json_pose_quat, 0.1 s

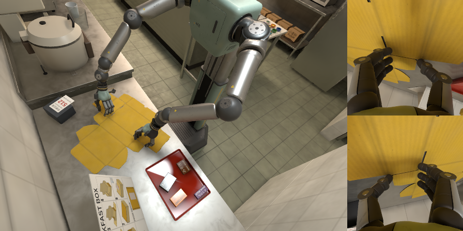R 713 -128 827, 26 36 -90, -43 87 23, 56, tips 0 -38 145, 23 36 146, 0 36 146, -23 36 146. L 599 180 827, 42 -11 -90, -23 95 -23, 54, tips 0 36 145, 23 -36 147, 0 -36 147, -23 -36 147. Base. Camera 823 594 1780, -42 -41 -81, -82 55 15
{"right": {"position": [0.713, -0.128, 0.827], "rotation": [0.167, -0.196, 0.954, 0.157], "gripper": 0.056, "thumb": [0.000, -0.038, 0.145], "index": [0.023, 0.036, 0.146], "middle": [0.000, 0.036, 0.146], "ring": [-0.023, 0.036, 0.146]}, "left": {"position": [0.599, 0.180, 0.827], "rotation": [0.205, -0.138, 0.965, -0.088], "gripper": 0.054, "thumb": [0.000, 0.036, 0.145], "index": [0.023, -0.036, 0.147], "middle": [0.000, -0.036, 0.147], "ring": [-0.023, -0.036, 0.147]}, "base": [0.000, 0.000, 0.000]}

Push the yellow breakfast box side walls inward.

{"right": {"position": [0.702, -0.128, 0.827], "rotation": [0.163, -0.194, 0.954, 0.160], "gripper": 0.057}, "left": {"position": [0.590, 0.180, 0.827], "rotation": [0.206, -0.139, 0.964, -0.092], "gripper": 0.056, "thumb": [0.000, 0.038, 0.145], "index": [0.023, -0.035, 0.147], "middle": [0.000, -0.035, 0.147]}, "base": [-0.034, 0.001, -0.003]}
